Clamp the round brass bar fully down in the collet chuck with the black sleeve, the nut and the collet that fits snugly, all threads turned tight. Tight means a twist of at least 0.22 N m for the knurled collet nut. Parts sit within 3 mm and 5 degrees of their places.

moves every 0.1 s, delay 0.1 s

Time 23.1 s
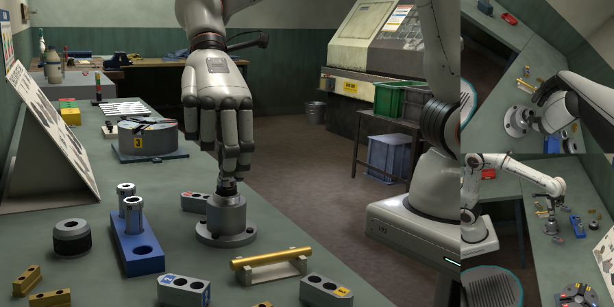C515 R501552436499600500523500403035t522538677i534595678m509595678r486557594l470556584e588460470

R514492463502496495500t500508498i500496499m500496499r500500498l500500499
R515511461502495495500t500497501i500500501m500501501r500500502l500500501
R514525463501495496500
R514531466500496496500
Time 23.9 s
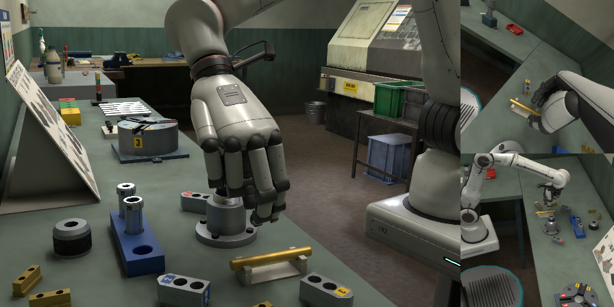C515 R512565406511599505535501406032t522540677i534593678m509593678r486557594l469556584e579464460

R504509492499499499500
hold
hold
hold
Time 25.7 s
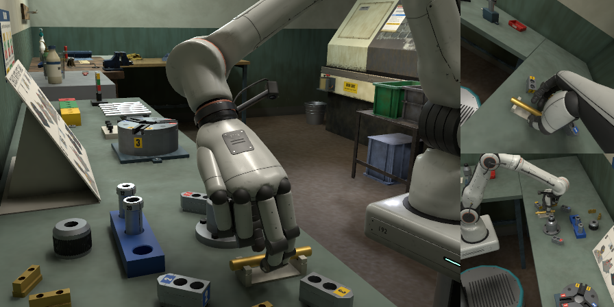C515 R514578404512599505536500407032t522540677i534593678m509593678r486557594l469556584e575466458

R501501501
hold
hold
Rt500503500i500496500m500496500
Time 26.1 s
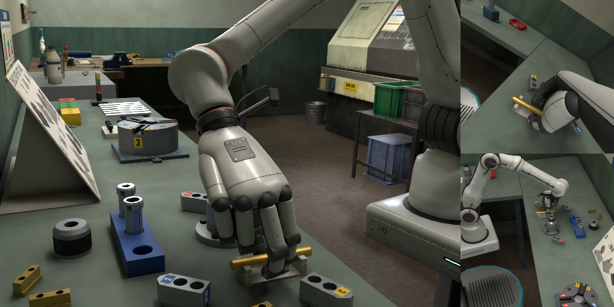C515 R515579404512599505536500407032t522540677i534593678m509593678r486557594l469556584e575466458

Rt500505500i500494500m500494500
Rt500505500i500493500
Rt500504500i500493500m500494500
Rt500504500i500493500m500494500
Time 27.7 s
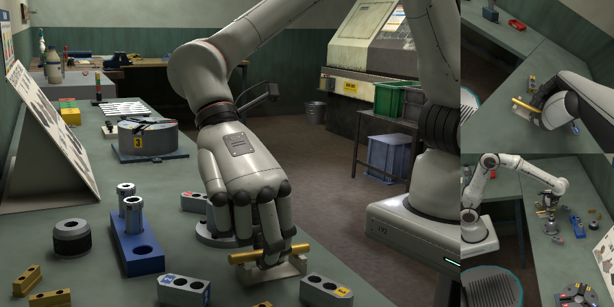C515 R514575404511599505535501406011t521549676i534580678m509581677r486557587l470557578e579464459

R500473502504506512500r500501496l500501497
R502479503504507514500
R502484504505508516500t502514496r499501497l500501497
R502485505505508516500
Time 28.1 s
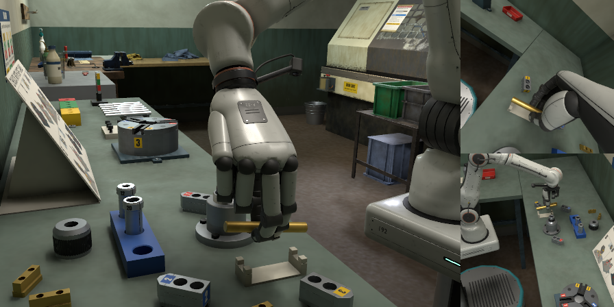C515 R513566405493599511525513404011t521549676i534580678m509581678r486558582l470558574e595458464

R502486505505507515500
R502487506505507516500r500502499l500501499
R501488507505507516500
R501488507505507516500
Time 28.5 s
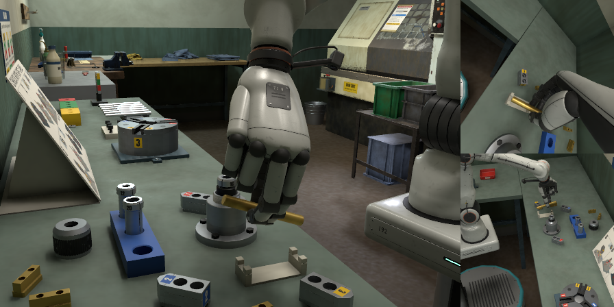C515 R512560408472594521509524403011t521549676i534580678m509581677r486559580l469559572e610456469

R500488507505508516500r499502499
R500489507505508516500
R500489507505507516500
R500490507505507515500
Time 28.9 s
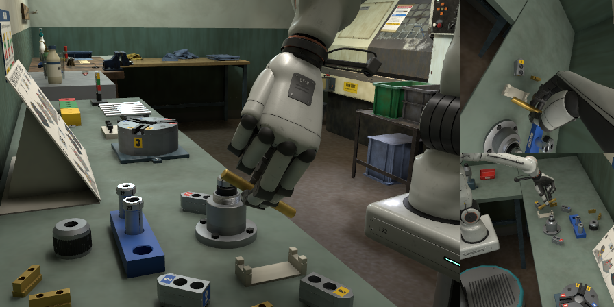C515 R511555411454583532491531406011t521549676i534580678m509581677r485561579l469560572e621456476

R500490507505507515500
R499491507505507515500
R499492507505507514500
R498492507505506514500
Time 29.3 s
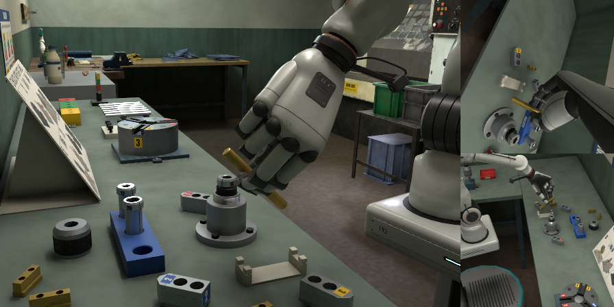C515 R510550415442569543473534410011t522549676i534580678m509581677r485561579l469560572e625457481

R498492508505507514500
R498492509506508515500
R497492509506508516500
R496491508506508516500
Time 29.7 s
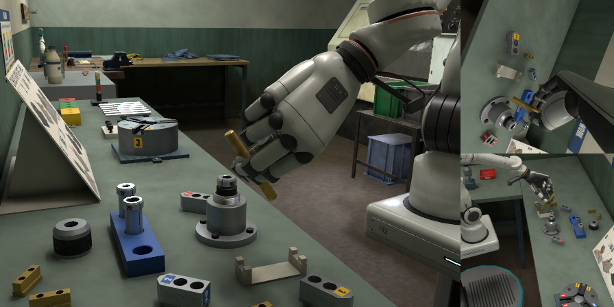C515 R509546418434553554456532416011t522549676i534580678m509581677r485561579l469560572e624457483

R496492508506508516500
R496492509506508516500
R496493510506508516500
R496493509506508516500
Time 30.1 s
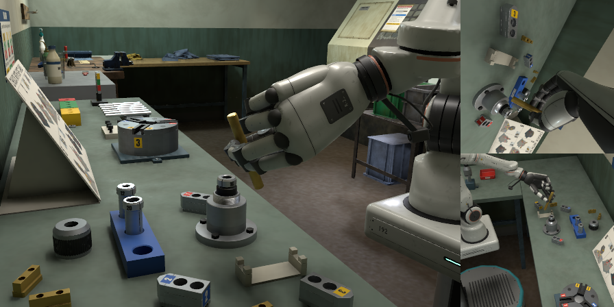C515 R507542422432533565440526424011t522549676i534580678m509581677r485561579l469560572e619456478

R496494509506508516500
R495495510507508516500
R495496510507508516500
R495497510506509516500
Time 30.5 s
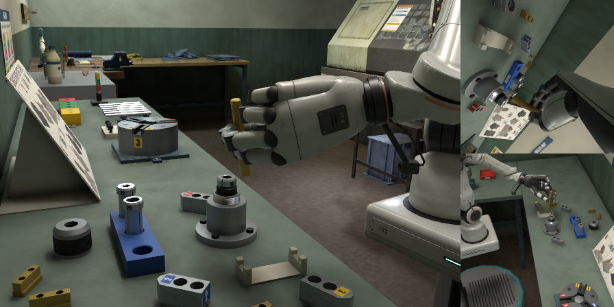C515 R505539427435511575427516434011t522549676i534580678m509580677r485561579l469560572e612456467

R495500510506508516500
R495504510506508515500
R496506509505506512500
R497505506504504508500
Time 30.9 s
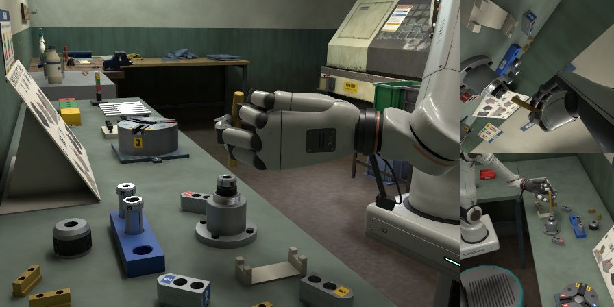C515 R504538431443493582418503443011t522549676i534580678m509580677r485561579l469560572e602459452

R499503504502503504500
hold
hold
R500500502
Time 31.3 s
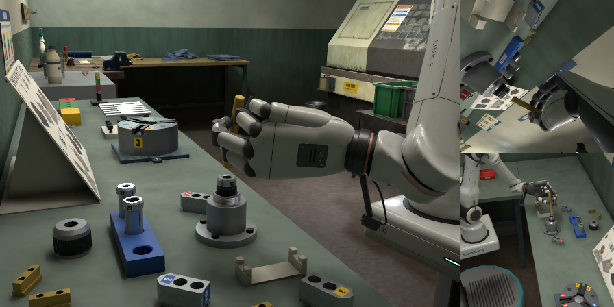C515 R503539432447488584416500446011t522549676i534580678m509580677r485561579l469560572e600460448

R499503503499500500500
R499507503497500500500
R499509503497500499500
R499508502
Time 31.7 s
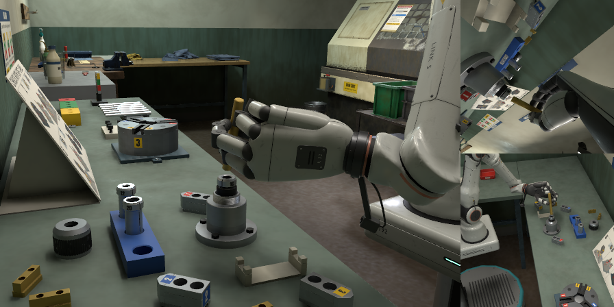C515 R503542433447490584416498446011t522549676i534580678m509580677r485561579l469560572e599460447

R500506502
R500504502498500499500
R499501504494500497500
R497498506491500494500
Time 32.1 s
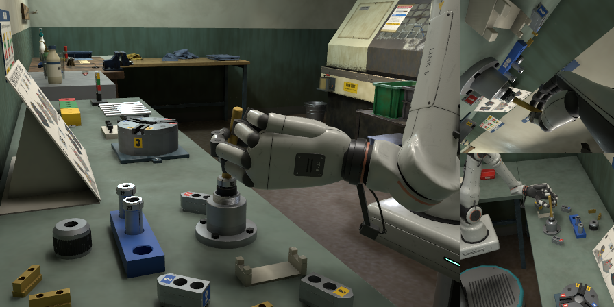C515 R503545433446493584416499446011t522549676i534580678m509580677r485561579l469560572e599460448

R496495508489500492500
R496494509488500492500
R497496506490499494500
R499497504493499496500
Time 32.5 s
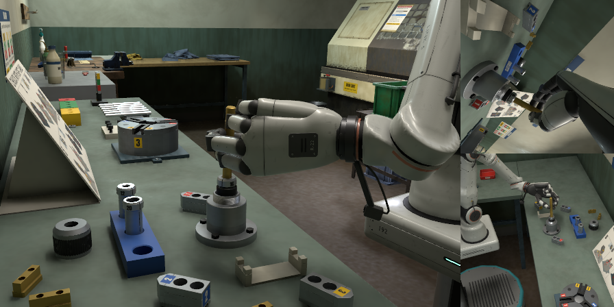C515 R501544436447512584416499447011t522548676i534580678m509580677r485561579l469560572e605457459

R500498502
hold
hold
hold
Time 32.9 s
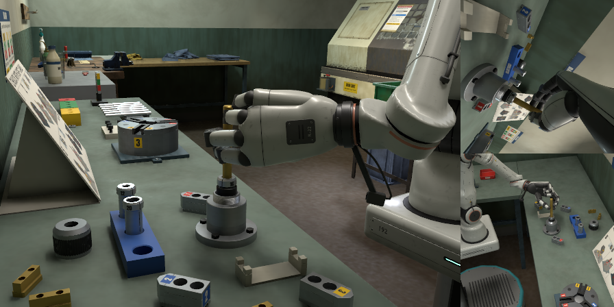C515 R501544437446516583416499446011t522548676i534580678m509580677r485561579l469560572e607457461

R500504501
R500508501
R500511501
R500512501
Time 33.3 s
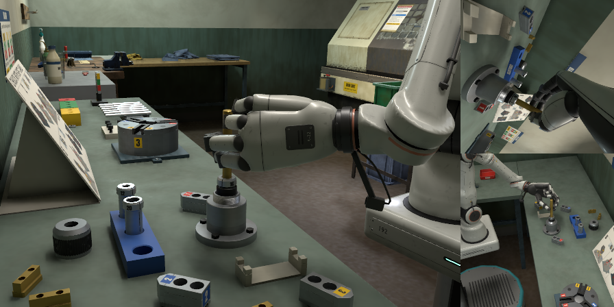C515 R501547437446516583416499446011t522548676i534580678m509580677r485561579l469560572e605457459

R500513501
R501513501
R501511500
R500509500
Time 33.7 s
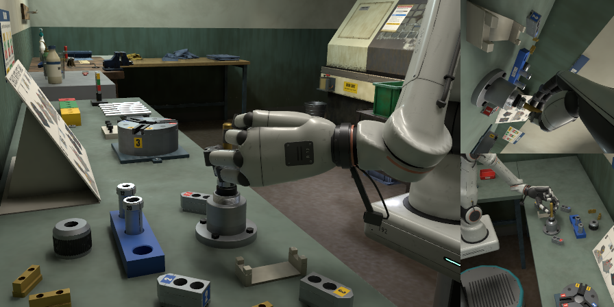C515 R501553436446516583416499446011t522548676i534580678m509580677r485561579l469560572e602458454

R500505501
hold
hold
hold
Rt500510497i499494498m500496498
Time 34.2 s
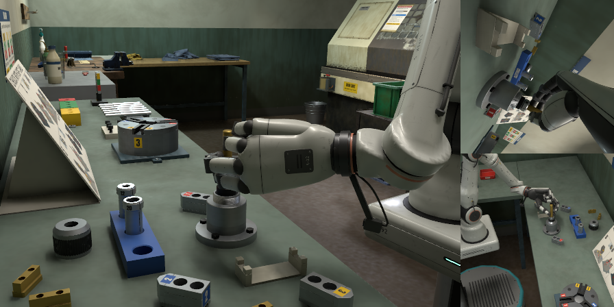C515 R501555437446516583416499446011t522548676i534580678m509580677r485561579l469560572e601459453

Rt500508499i499495499m500497499
Rt500506499m500498499
Rt499505499i499496499r500499502l501499502
Rt499504499m499498499r500499503l501498503
Rt499503499i499497499r500498505l501498504
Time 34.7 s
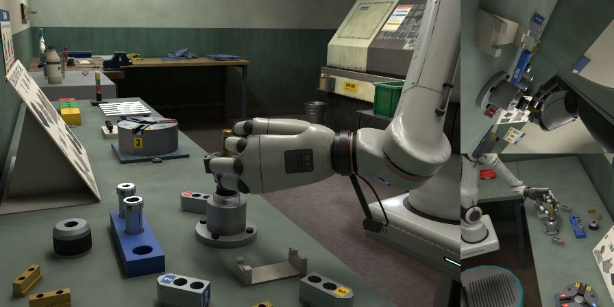C515 R501555436446516583416499446012t522548677i534581679m509581678r485560581l469559573e601459453

Rt500503499m500499500r500499504l501498504
Ri500497499r500499504l501499504
Rr500499504l501499503
Rl501499503
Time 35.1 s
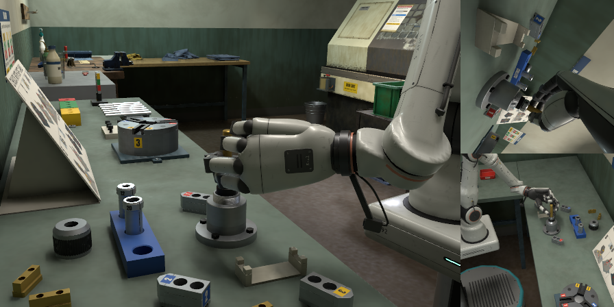C515 R501555436446516583416499446013t522547677i534581679m509581678r486559586l469557578e601459453

Ri499498499r500499503
Rt499503499l501500502
hold
Rr500500501
Rt500502500
Rt500501500i500499500m500499500
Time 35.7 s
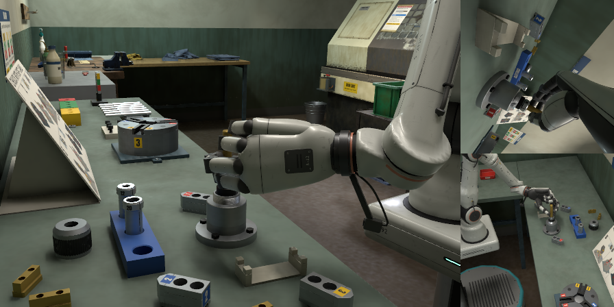C515 R501555437446516583416499446013t522547677i534581678m509581678r486558590l470556581e601459453

Rt500499500i500501500m500501500r500500499l500500499
Rt500499500i500502500m500502500
Rt500498500i500502500m500503500
Rt500497500i500503500m500503500
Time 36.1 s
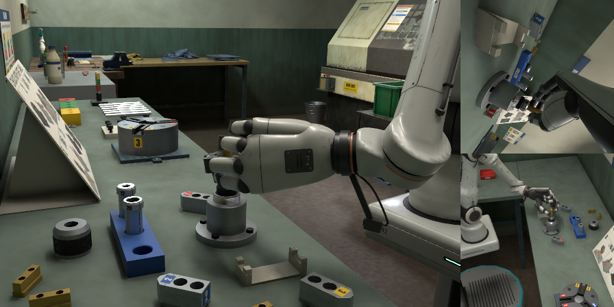C515 R501555437446516583416499446015t522546677i534583679m509583678r486558589l469556581e601459453

Rt500495500i500507500m500507500r500500501l500500501
Ri500508500m500507500r500500503l500500502
Rt500498500
Rr500500503l501500502
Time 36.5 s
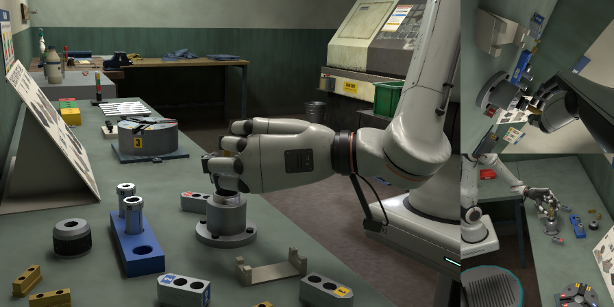C515 R501555437446516583416499446027t522541677i534590679m509590678r486558591l469556582e601459453

Rl501500502
Ri500500499
Rl501499501
hold
Rr500500501
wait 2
R503494497t500496499i500505500m500505499
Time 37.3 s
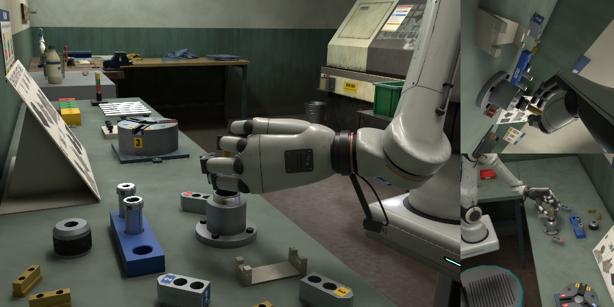C515 R501555437446516583416499446029t522541677i534591678m509591678r486557594l470555584e601459453

R505488492t500490499i500510500m500511499
R507480487499501500500t500485500i500515501m500516500
R507473485497502500500t500482500i500517500m500517500
R498467488492505499500t500486500i500514500m500513500
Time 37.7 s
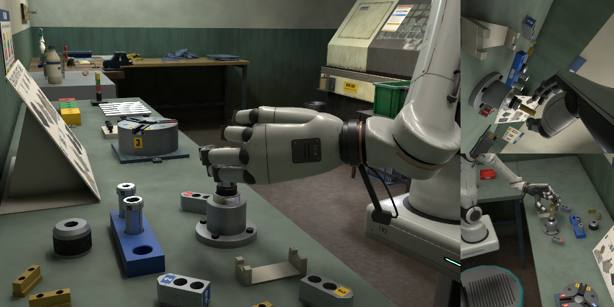C515 R503547431447518583415498447058t522527677i534606678m509607678r486557594l470555584e605457457

R487466493487508499500i500508500
R480470496485509499500
R477477497485509499500
R474483497484509500500
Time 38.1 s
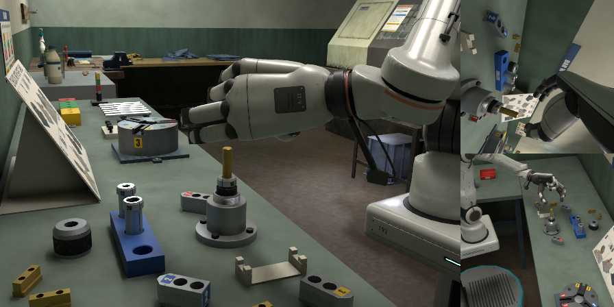C515 R496535429459536584409489460074t522519676i534615678m509614678r486557594l470555584e606457460

R472490497484509500500
R470496498485509500500
R469500498485508500500
R468504498484508500500
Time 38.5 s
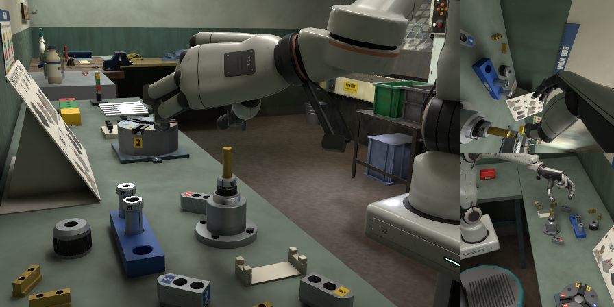C515 R484534427471555578404483476075t522518676i534615678m509614678r486557594l470555584e600458456

R467505498484508500500
R467506498485508500500
R467507498484509500500
R468508499484509500500
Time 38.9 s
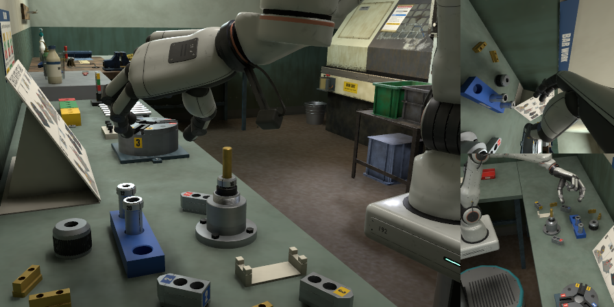C515 R470537425482573566402481494075t522518676i534614678m509614678r486557594l470555584e590461451

R468508499484508501500
R469509499485508501500
R469510500484509500500
R471513500484509500500
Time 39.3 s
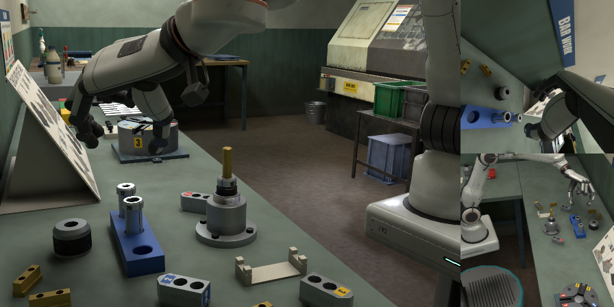C515 R457542424491587549402482513075t522518676i534614678m509614678r486557594l470555584e580466448

R473514500484508500500
R476517500485508501500
R478520501484509501500
R481524502484509500500
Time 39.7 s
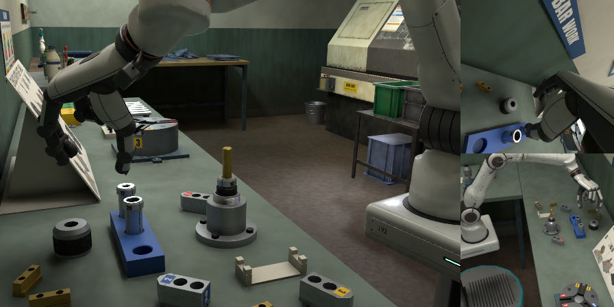C515 R446550423496596528405488529075t522518676i534614678m509614678r486557594l470555584e570471448

R483525502485509500500
R486527502485509500500
R488525502486508500500
R491518502489506500500
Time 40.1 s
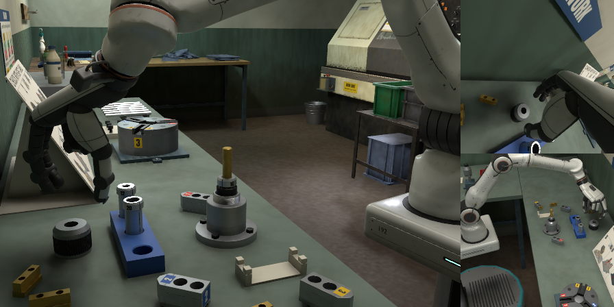C515 R439561422500600507410497543075t522518676i534614678m509614678r486557594l470555584e563475449

R495512502493504501500
R499505501
hold
R501499500500500500500
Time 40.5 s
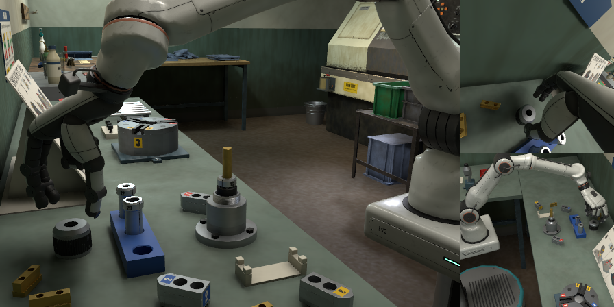C515 R437565422499600501411499546075t522518676i534614678m509614678r486557594l470555584e562476449

hold
hold
R501506501
R501513501
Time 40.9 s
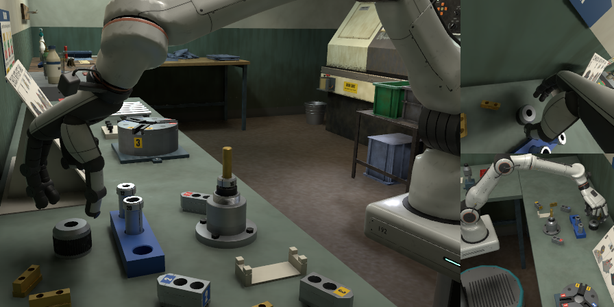C515 R437566422499600501411499546075t522518676i534614678m509614678r486557594l470555584e562476449

R502519501
R501520500
R501520500
R501519500
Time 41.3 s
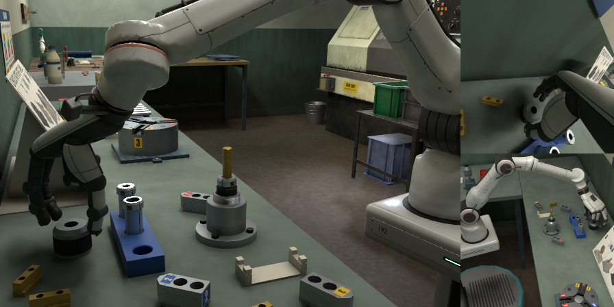C515 R437575422500600501411499546075t522518676i534614678m509614678r486557594l470555584e560478448

R501515501
R501512501
R501506501
hold
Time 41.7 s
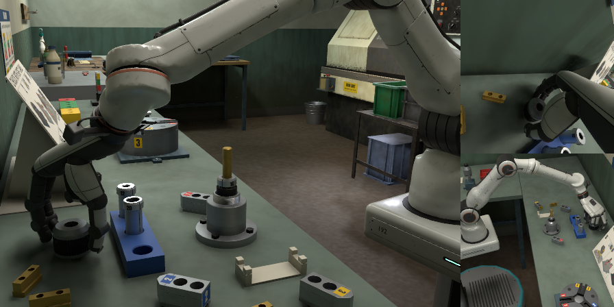C515 R437581422500600501411499546075t522518676i534614678m509614678r486557594l470555584e558480448

hold
R501499500
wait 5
Rt500506500i500495500m500495500
hold
R501499500i500495500
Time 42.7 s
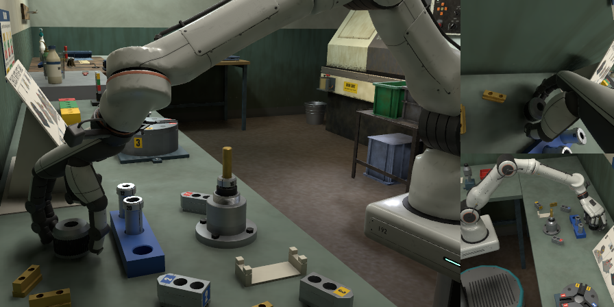C515 R437580422499600501411499546067t522522676i534611678m509611678r486557594l470555584e558480448

Rt500504500i500494500m500495500
Rt500503500i500494500
Rt500503500i500494500m500495500
Rt500503500i500494500m500495500
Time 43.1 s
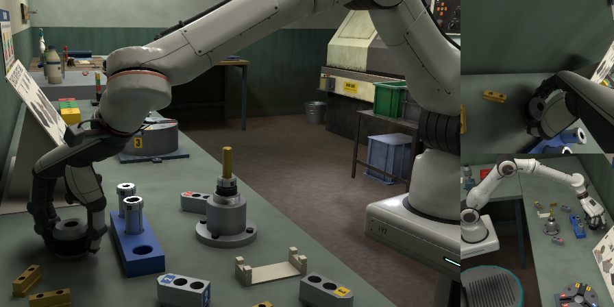C515 R437580422499600501411499546057t522527676i534604678m509605678r486557594l470555584e558480448

Rt499504500i500499500
Rm499500500
Rt500499500i500498499m499500500
Rt501510499i499492499m500495499r500500498l500501498
Rt502522496i498486498m500488497r500500496l501500496
Rt502531492i498483496m500485495r500500496l501501496
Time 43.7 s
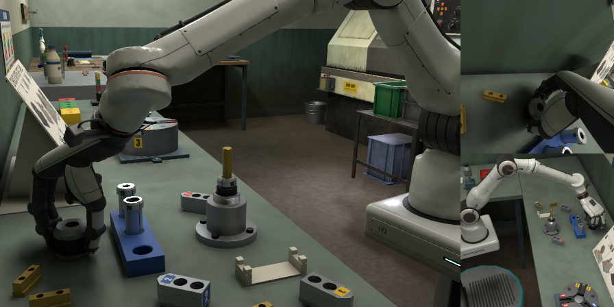C515 R437580422499600501411499546050t521530677i534601678m509601678r486557592l470556583e558480448

Rr500500496l501501496
R501495500t502531492i498482496m499485496r500500496l501501496
R500488500r500500496
R502476501500499501500t503531492r500501496l500501497
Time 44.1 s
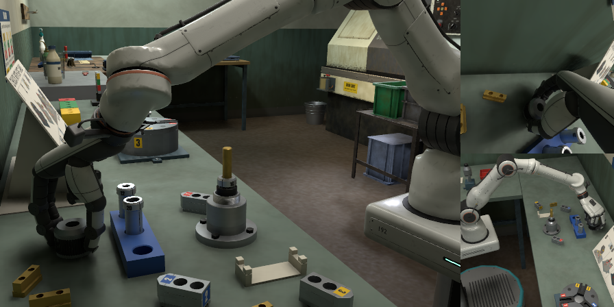C515 R437579422499600501411499546048t521530676i534600678m508600678r486557587l470557578e559479448

R505465502500498500500r500501496l500501497
R511455503500497500500
R516451505500496500500m500486495r499501496l500501497
R523451507500495500500
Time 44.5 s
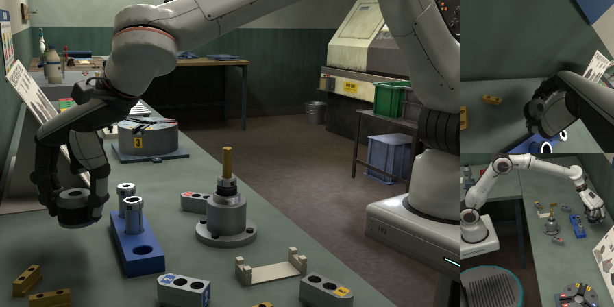C515 R441562423499600501410498543048t521530676i534600678m508600678r486558583l470558575e567472451

R529454509499494499500
R534459510500494499500r500502498l500501499
R539463511500494499500
R542469512500494499500
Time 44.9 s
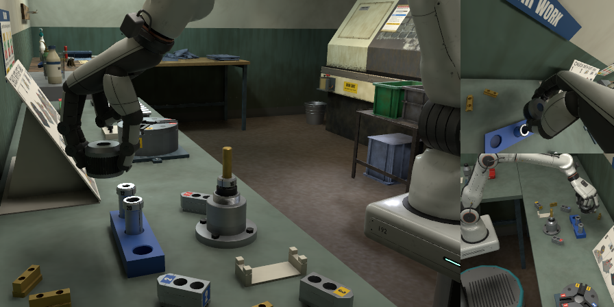C515 R456544427498600500406498534048t521530676i534600678m508600678r486560580l469559573e583462459

R545471513500494499500
R545473513500494499500
R546473513500494499500
R546476514500494498500
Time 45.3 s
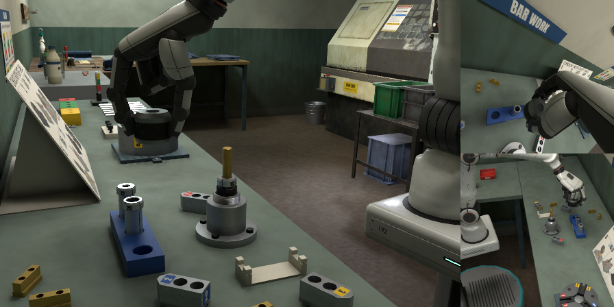C515 R475533432497600500403497526048t521530676i534600678m508600678r486560580l469559572e604456467

R549480514500494498500
R547493514500494499500
R542511512500494499500
R531520510500495498500
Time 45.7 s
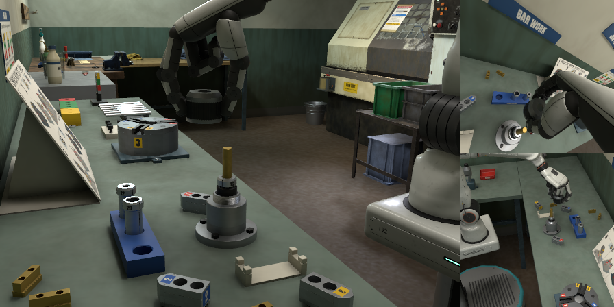C515 R495530437497600500401497516048t521530676i534600678m508600678r486560580l469559572e625456475

R520518507500496498500
R510510503
hold
hold
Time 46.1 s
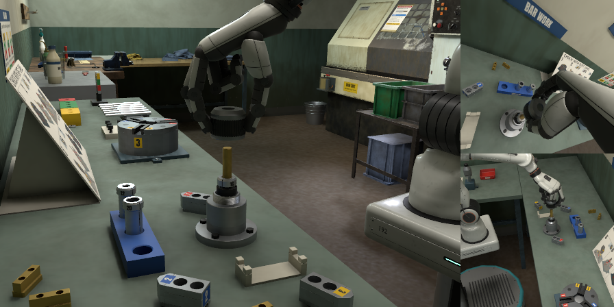C515 R500536439498600500401498513048t521530676i534600678m508600678r486560580l469559572e629457477

hold
hold
R500505500501500499500
R499511500502500499500
